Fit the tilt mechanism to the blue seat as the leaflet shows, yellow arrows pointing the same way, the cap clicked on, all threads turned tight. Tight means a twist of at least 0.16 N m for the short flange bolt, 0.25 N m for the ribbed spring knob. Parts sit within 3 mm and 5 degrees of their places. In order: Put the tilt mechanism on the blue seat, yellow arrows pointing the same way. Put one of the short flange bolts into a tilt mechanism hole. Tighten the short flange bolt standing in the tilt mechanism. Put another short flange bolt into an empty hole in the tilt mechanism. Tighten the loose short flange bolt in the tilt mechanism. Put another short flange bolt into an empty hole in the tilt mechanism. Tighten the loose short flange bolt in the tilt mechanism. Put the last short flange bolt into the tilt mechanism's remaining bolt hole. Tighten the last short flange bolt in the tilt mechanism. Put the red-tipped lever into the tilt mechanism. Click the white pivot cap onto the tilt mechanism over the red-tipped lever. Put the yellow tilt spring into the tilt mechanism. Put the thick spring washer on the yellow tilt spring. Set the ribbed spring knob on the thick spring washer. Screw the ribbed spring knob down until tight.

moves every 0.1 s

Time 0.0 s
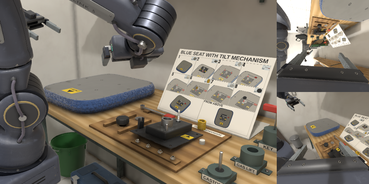C516 R492525417476541588596495528110e438462361 L410512510583543464547481586110e327464464

R499499499 L499500499
B501500497
B502500488
R500500500 L500499500 B503500476
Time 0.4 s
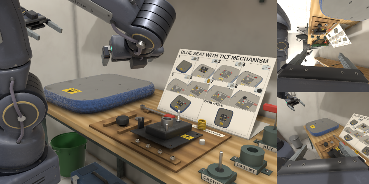C516 R492524415478541589596495526110e437462360 L412512509582543462549481585110e328464465

B505500465
B507501455
B509501444
B510500436
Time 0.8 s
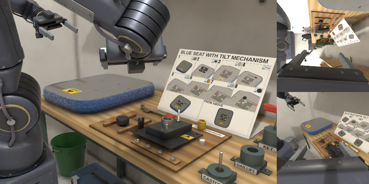C516 R495524402491541591599495512110e433462356 L429512507576543451561481577110e339464474

B511500430
B512500425
B512501422
B512500424
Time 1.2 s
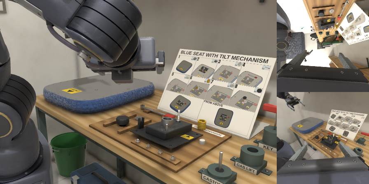C516 R495525380512541590599495489110e425462350 L455512497562543435577481561110e359464486

B512500424
B512500424
B511501431
B510501438
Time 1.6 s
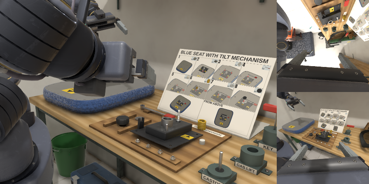C516 R491525360531541586594495468110e415462346 L477512483547543423588481543110e381464493

B509500445
B507500454
B505500465
B503500478
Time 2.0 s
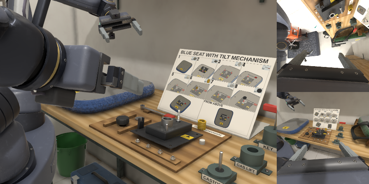C516 R486525349542541581590495456110e409462344 L488512473537543418593481532110e396464495

B502500489
hold
hold
hold
hold
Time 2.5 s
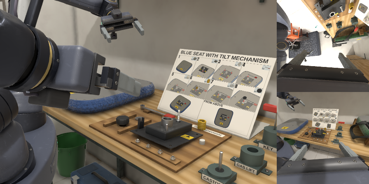C516 R486525348543541581589495455110e408462344 L489512472536543417593481531110e398464495

R499491500 L503496497502500504460
R499482500 L509495493505499509460
R499474500 L516506487509498515460
R499470500 L523521482512497520460
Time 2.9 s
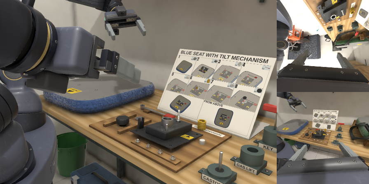C516 R486520348543541581589495455110e404462345 L492511470533550420594488531099e401464495

R500467500 L528537479515495522465
R500465500 L530547479517494522500
R500466500 L530551479516494517500
R499469500 L530551480514494510500
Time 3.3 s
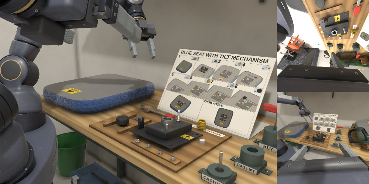C516 R486504348543541580589495455110e399463346 L506531460516577439591512539056e421467491

R499473500 L529552480511493506500
R498478500 L528549481509493503500
R499488500 L524542484506494501500
R499496500 L520536486503495499500
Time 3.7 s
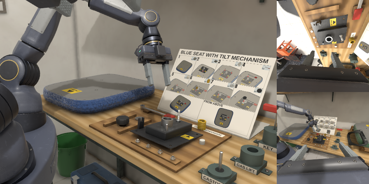C516 R486495348543541580589495455110e397464347 L518553451515586451587512548056e437472484

L517531489501496498500
L514529489500497498500
R498499501 L511522492
L507516495500498499500
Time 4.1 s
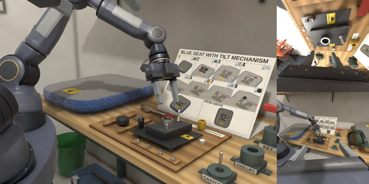C516 R486495348543541581589495455110e397464347 L525565446519586453585510552056e446477482

L503508498
L500503499
hold
hold
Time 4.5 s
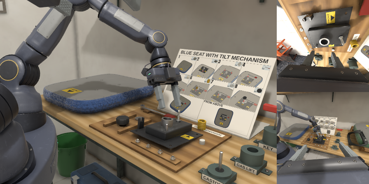C516 R486495348543541581589495455110e397464347 L526568445520586453584510553056e447478481

hold
hold
hold
R498499500 L498498501
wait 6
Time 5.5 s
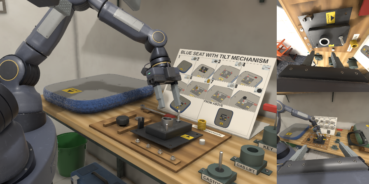C516 R486494348543541581589495455110e397464347 L526567446520586453584510553056e447478481

L495503503
L492507505499500499500
R498499501 L494515504
L497522502
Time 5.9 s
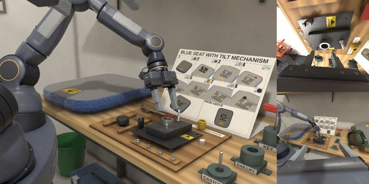C516 R485494348543541581589495455110e397464347 L524572447520586453584509553056e447478483

L499525501
L499524501
L499518500
L499512500
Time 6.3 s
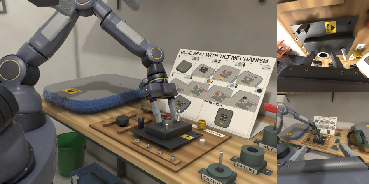C516 R486494348543541581589495455110e397464347 L524582447520586453584509553056e451482484

L499506501
hold
L499499500
L499498500500500500460
L499499500500500500460
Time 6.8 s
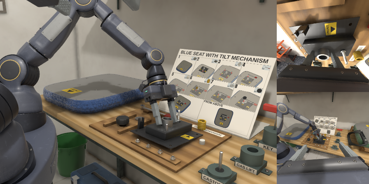C516 R486494348543541581589495455110e397464347 L524583447520586453584510553056e452483484

L499499500500500500460
hold
L499499500500500500460
L499499500500500500461
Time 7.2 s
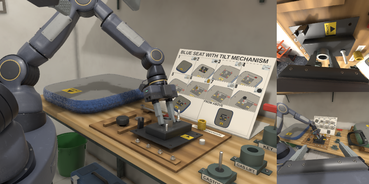C516 R486494348543541581589495455110e397464347 L524583447520586453584510553039e452483484

hold
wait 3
L499492501500501500500
L497483502500503500500
L493470507500512499500
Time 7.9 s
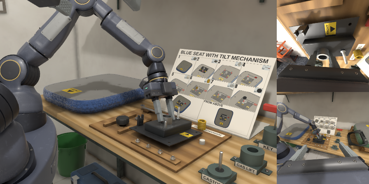C516 R486495348543541581589495455110e397464347 L524581447518586452585510552039e451482484

L485460516500521498500
L475462531500524498500
L467469541500525498500
L466479541500530498500
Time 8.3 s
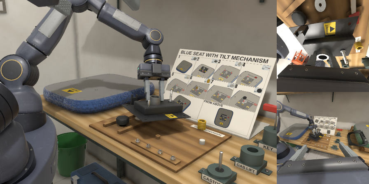C516 R485494348543541581589495455110e397464347 L512566461500586449599509515038e444478491

L470487534500535498500
L471491533500537498500
L470492536500538498500
L467492541500538498500
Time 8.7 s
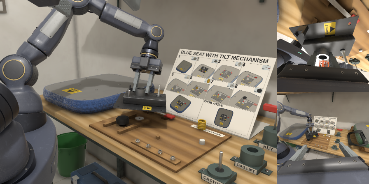C516 R486494348543541581589495455110e397464347 L499563476475587457591507460038e443480496

L464493545499538499500
L463494547499537499500
L463494549499538499500
L462494550499538499500
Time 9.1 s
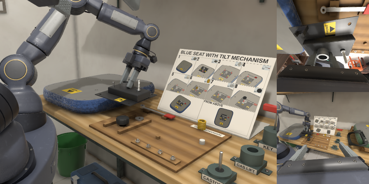C516 R486494348543541581589495455110e397464347 L486562494458587474561505421038e439480501

L463494551499537499500
L463494551498538499500
L464494550498538500500
L466495548499538500500
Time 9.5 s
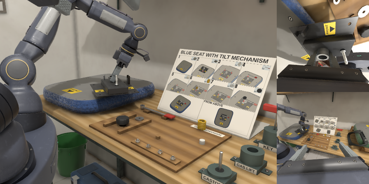C516 R485494348543541581589495455110e397464347 L471561516451587499509503400038e430476504

L469496545499538500500
L472496543499538500500
L475497538498536501500
L479498531499533501500
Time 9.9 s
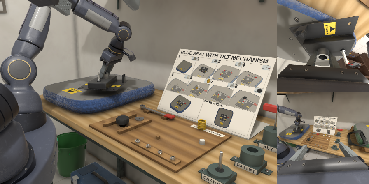C516 R485494348543541581589495455110e397464347 L458562537459588526449502414038e417472505

L483499526499528501500
L484499524499520501500
L482501524499513501500
L481503525500512501500
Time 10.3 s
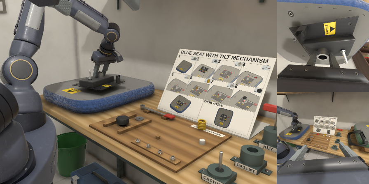C516 R486494348543541581589495455110e397464347 L451563548468588535427501432038e409469504

L483505523500513501500
L486505519500512501500
L491504513500510501500
L495501505500506500500
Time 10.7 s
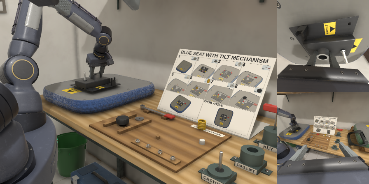C516 R485494349543541581589495455110e397464347 L446567556474587541416500445038e405469504

hold
hold
L500496499
L500496499500500501500
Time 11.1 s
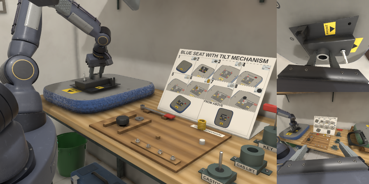C516 R485494348543541581589495455110e397464347 L446567556474588541416501446038e405468504

hold
hold
hold
hold
hold
L500496498
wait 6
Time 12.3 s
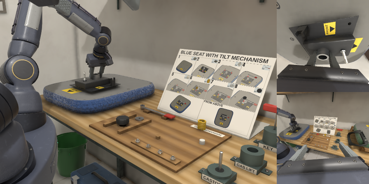C516 R485494349543541581589495455110e397464347 L446567556474588541416500446038e405469504

L500497504
L501498511
L502499519500500501500
L503499524
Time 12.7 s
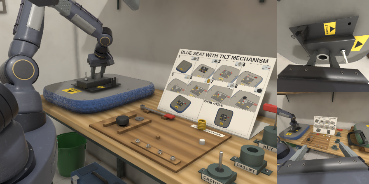C516 R485494348543541581589495455110e397464347 L447568562473587541416500446038e407470506

L503499526
L503499523500501500500
L502500516
L500501508
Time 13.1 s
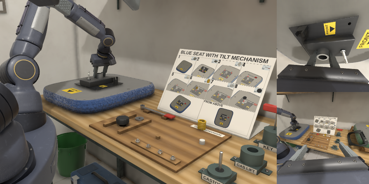C516 R485494349543541581589495455110e397464347 L448570571474588541416500446038e410473510

L500501502
L500500499
hold
L499498498
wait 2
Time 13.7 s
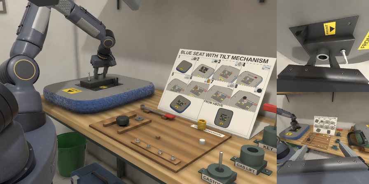C516 R485494348543541581589495455110e397464347 L448571572474588541415500447038e411474511

hold
hold
hold
L499501499500500500518
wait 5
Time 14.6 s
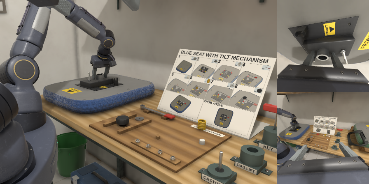C516 R485494348543541581589495455110e397464347 L448571572474588541415500447056e412474511

hold
hold
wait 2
L499491500
L500482498500499499466
